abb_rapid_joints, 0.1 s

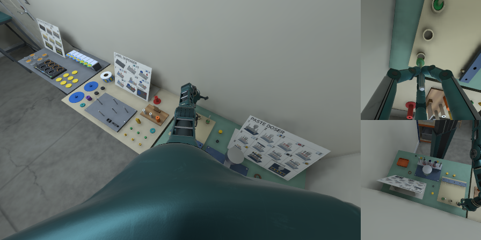R joints 12 48 29 -32 -49 -126, 637 -168 117, 0 1 -100, -62 78 0, 4, tips 0 -9 151, 8 5 152, -10 6 152. Torso joints 813. Base. Camera 95 -8 883, 49 -6 -87, -12 -99 0
MoveAbsJ [12.5,48.3,29.2,-32.1,-49.3,-125.6], vmax, fine, tool0;
g_MoveTo 4.2;
Set_thumb [0.0,-9.5,151.2];
Set_index [8.4,4.9,152.4];
Set_middle [-10.3,6.0,152.0];
Set_torso [813.4];
Set_base [0.0,0.0,0.0];

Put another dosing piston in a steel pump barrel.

MoveAbsJ [12.5,53.4,15.2,-36.8,-42.1,-118.8], vmax, fine, tool0;
g_MoveTo 0.0;
Set_thumb [0.0,2.1,144.5];
Set_index [-9.5,-5.3,140.4];
Set_middle [6.9,-4.6,140.7];
Set_torso [836.5];
